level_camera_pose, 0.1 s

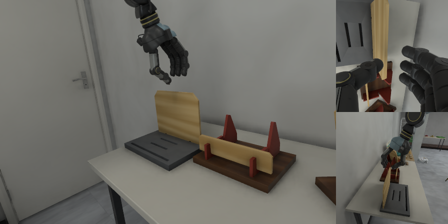R 10 53 719, 29 93 25, 69 -38 61, 32, tips 0 -29 176, 30 27 178, 0 26 178, -30 27 178. Camera 1104, -3 26 97, 99 10 0
R503513430529593525569462561032t500500500i500500500m500500500r500500500

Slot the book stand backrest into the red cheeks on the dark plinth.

R501520432529592525569461561032
